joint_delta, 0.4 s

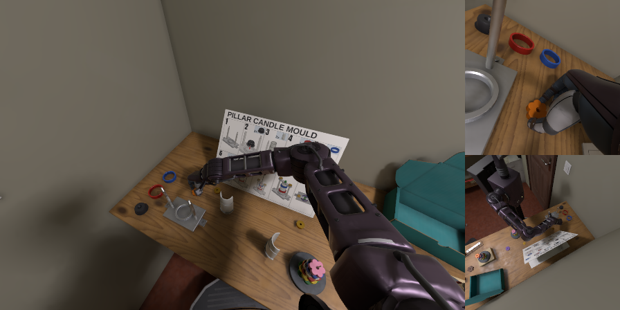R joints 77 16 -107 91 -125 36 -131, 476 111 14, -13 12 -98, 70 72 0, 16, tips 12 18 105, 12 57 106, 6 37 62, -8 34 55, -18 33 50. Torso joints 689. Base. Camera 131 -9 571, 69 -6 -72, -9 -100 0

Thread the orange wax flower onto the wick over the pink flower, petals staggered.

R510505504514505510505485t501514496i502487496m500500496r500500497l501500498 B500500500
